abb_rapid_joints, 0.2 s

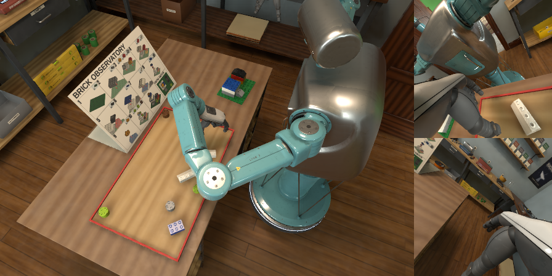R joints 128 98 -76 131 -95 91 -138, 419 -420 205, 0 0 -100, 98 -20 0, 96, tips 15 -12 123, 21 106 124, 4 106 125. L joints 97 54 -72 107 126 -101 -86, 420 222 95, 0 -1 -100, 82 57 0, 49, tips 15 -3 124, 15 -91 125, 6 -43 75. Torso joints 143. Base. Camera 229 743 888, 21 -51 -83, -92 -40 1
T_ROB_R: MoveAbsJ [128.1,98.1,-75.9,131.0,-94.7,91.4,-137.5], vmax, fine, tool0;
T_ROB_R: g_MoveTo 96.0;
T_ROB_R: Set_thumb [15.0,-12.0,123.1];
T_ROB_R: Set_index [21.2,105.6,124.2];
T_ROB_R: Set_middle [4.0,106.3,125.3];
T_ROB_L: MoveAbsJ [97.3,54.0,-71.6,107.1,125.5,-100.9,-85.9], vmax, fine, tool0;
T_ROB_L: g_MoveTo 48.8;
T_ROB_L: Set_thumb [15.1,-3.2,124.3];
T_ROB_L: Set_index [15.1,-90.6,125.4];
T_ROB_L: Set_middle [6.1,-43.4,74.6];
Set_torso [143.5];
Set_base [0.0,0.0,0.0];

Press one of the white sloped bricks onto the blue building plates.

T_ROB_R: MoveAbsJ [128.0,98.1,-76.1,131.0,-94.9,91.3,-137.5], vmax, fine, tool0;
T_ROB_L: MoveAbsJ [94.7,57.5,-71.7,105.6,123.0,-107.1,-96.7], vmax, fine, tool0;
T_ROB_L: g_MoveTo 48.7;
T_ROB_L: Set_thumb [15.1,-3.1,124.3];
T_ROB_L: Set_index [15.1,-90.6,125.3];
T_ROB_L: Set_middle [6.1,-43.4,74.8];
